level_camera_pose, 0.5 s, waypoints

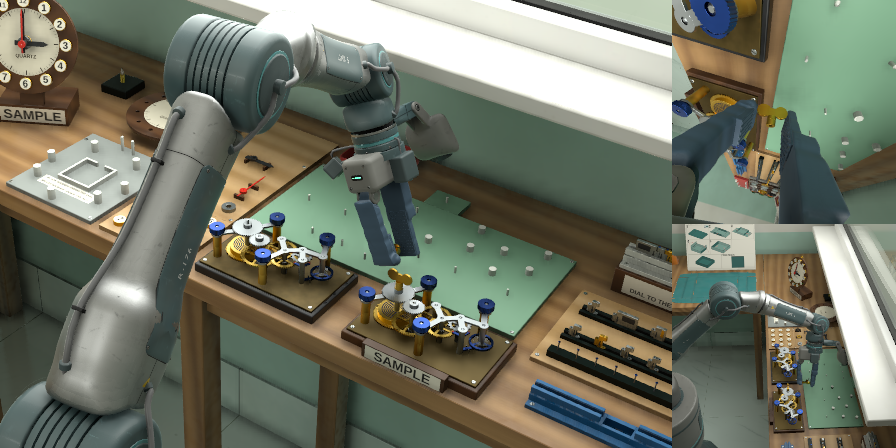R 140 895 1258, 31 90 -32, 60 8 80, 34. Base. Camera 934, 3 56 83, 100 -5 0
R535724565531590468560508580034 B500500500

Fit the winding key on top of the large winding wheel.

R511715562478596482521523595029
